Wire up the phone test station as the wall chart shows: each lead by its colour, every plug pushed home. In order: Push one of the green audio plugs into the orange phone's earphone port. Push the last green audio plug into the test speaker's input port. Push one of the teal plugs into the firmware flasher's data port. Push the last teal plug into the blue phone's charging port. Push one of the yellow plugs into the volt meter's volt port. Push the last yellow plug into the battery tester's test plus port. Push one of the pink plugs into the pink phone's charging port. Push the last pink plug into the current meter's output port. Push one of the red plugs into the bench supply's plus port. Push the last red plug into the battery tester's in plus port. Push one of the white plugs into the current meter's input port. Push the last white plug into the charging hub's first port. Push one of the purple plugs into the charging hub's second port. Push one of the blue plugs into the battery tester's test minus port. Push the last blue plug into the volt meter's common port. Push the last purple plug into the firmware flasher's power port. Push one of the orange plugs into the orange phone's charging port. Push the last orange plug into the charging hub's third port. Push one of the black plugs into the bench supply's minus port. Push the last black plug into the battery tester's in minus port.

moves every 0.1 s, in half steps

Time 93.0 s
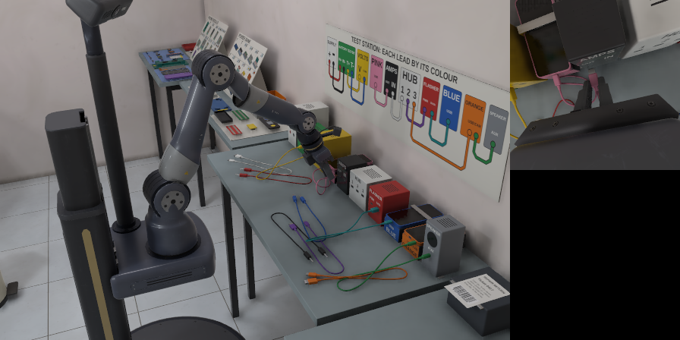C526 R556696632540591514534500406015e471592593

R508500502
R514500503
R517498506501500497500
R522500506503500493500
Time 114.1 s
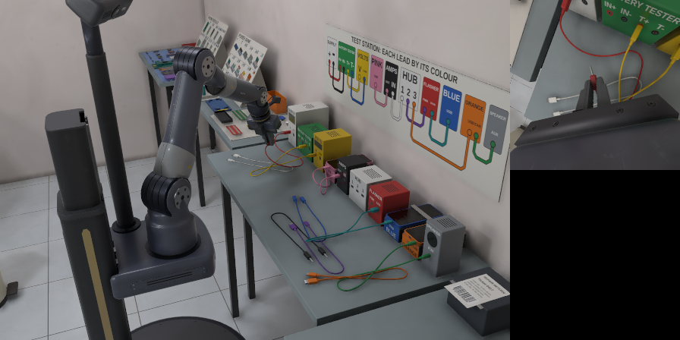C526 R510690693522591535584500446010e457593610

R524496528500560500500
R525498530500560500500
R526500528502558499500
R530502531502558499500
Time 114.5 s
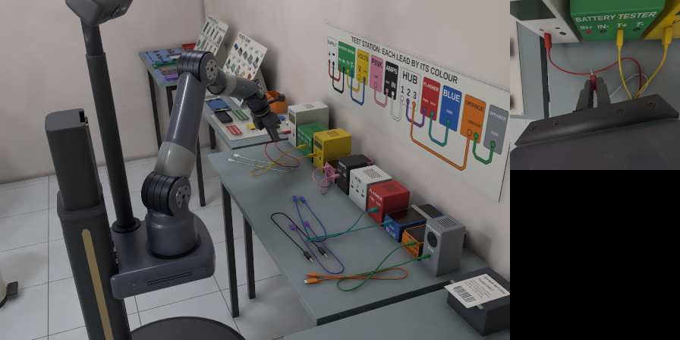C526 R516690700535591522553500415010e458597619

R536506532500552500500
R545518532500534500500
R551528530502516499500
R541526522
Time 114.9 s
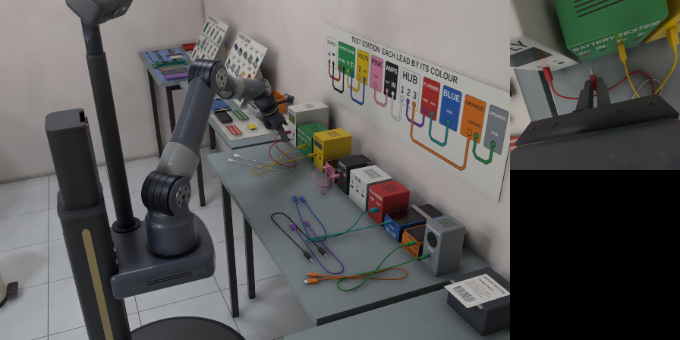C526 R525695707539591514533500406010e463607629

R525516511
R511506503
hold
hold
R503496498
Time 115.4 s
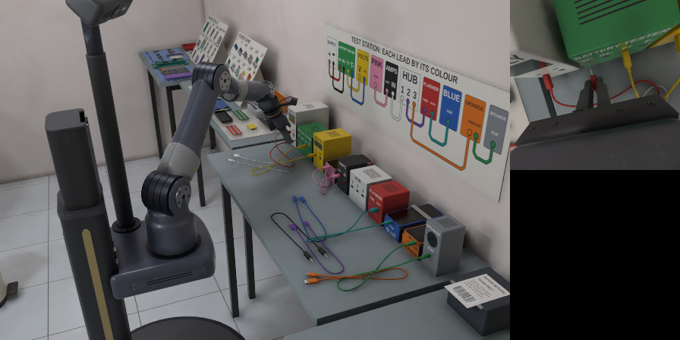C526 R528697708539591514533500406010e465610632

R509496499
R514498503
R516498504
R516498504
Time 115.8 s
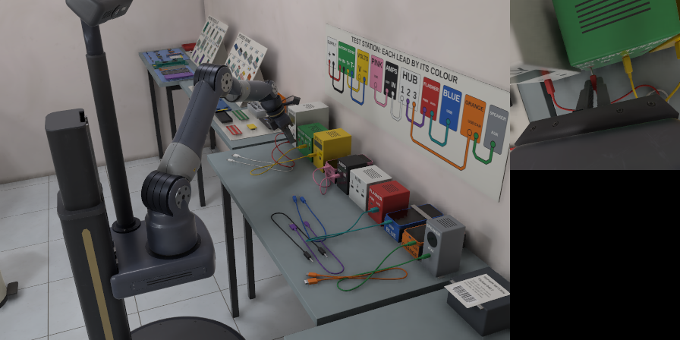C526 R530697709539591514533500406010e467611632

R519498505501500497500
R526500508504500491500
R527500510504498488500
R526496508502498499500
